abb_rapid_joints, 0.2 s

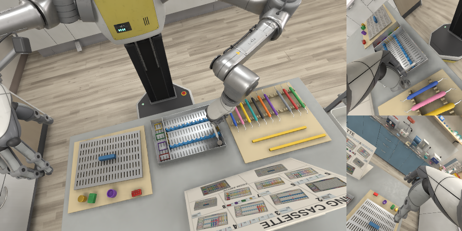R joints 92 64 -59 87 -102 85 -137, 680 -208 395, 0 0 -100, 100 0 0, 104, tips 9 -10 133, 25 112 135, 7 113 135, -11 113 131. L joints 53 63 -56 114 87 -75 -31, 568 258 64, -1 33 -94, -2 94 33, 4, tips 16 -36 134, 17 -64 136, 7 -47 80, -11 -43 71. Torso joints 749. Base. Camera 882 85 721, -50 -2 -87, 21 97 -15
T_ROB_R: MoveAbsJ [92.4,64.2,-58.6,87.3,-102.4,84.6,-136.6], vmax, fine, tool0;
T_ROB_R: g_MoveTo 103.7;
T_ROB_R: Set_thumb [8.8,-10.0,133.1];
T_ROB_R: Set_index [24.9,112.2,134.9];
T_ROB_R: Set_middle [6.5,112.7,135.3];
T_ROB_R: Set_ring [-11.4,113.1,131.3];
T_ROB_L: MoveAbsJ [53.0,62.7,-55.5,114.0,86.8,-75.2,-31.0], vmax, fine, tool0;
T_ROB_L: g_MoveTo 3.9;
T_ROB_L: Set_thumb [16.1,-35.5,134.0];
T_ROB_L: Set_index [16.8,-64.0,135.7];
T_ROB_L: Set_middle [7.0,-47.3,80.0];
T_ROB_L: Set_ring [-10.7,-43.4,71.5];
Set_torso [748.7];
Set_base [0.0,0.0,0.0];

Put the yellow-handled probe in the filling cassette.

T_ROB_R: MoveAbsJ [92.4,64.1,-58.6,87.2,-102.4,84.6,-136.7], vmax, fine, tool0;
T_ROB_L: MoveAbsJ [47.5,69.0,-50.9,112.2,94.3,-70.6,-41.5], vmax, fine, tool0;
T_ROB_L: g_MoveTo 2.3;
T_ROB_L: Set_thumb [16.1,-36.4,134.2];
T_ROB_L: Set_index [16.6,-64.3,135.8];
T_ROB_L: Set_middle [7.0,-46.9,79.7];
T_ROB_L: Set_ring [-10.7,-43.5,70.9];
